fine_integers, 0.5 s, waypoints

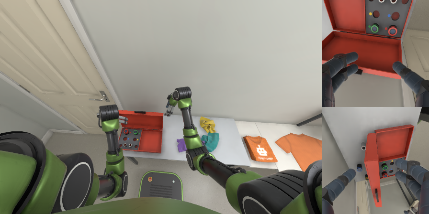R 560 2 283, -17 34 -93, -98 -2 18, 68, tips 0 -43 145, 12 42 147, -12 42 146. L 429 311 300, 31 -15 -94, 2 99 -15, 59, tips 0 39 146, 12 -37 146, -12 -37 146. Base. Camera 107 14 941, 59 5 -81, 8 -100 0
56022,214,28296,-20861,21188,5552,6763,0,-4299,14526,1151,4172,14654,-1151,4174,14624,42858,31133,30014,-73,28203,-2228,5884,0,3879,14556,1152,-3720,14649,-1152,-3712,14648,0,0,0

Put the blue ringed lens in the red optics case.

56011,-275,28308,-20835,21162,5595,6823,0,-4326,14527,1152,4209,14656,-1152,4211,14626,42850,30640,30168,-62,28205,-2181,5961,0,3927,14557,1152,-3752,14651,-1152,-3743,14650,207,1223,-1
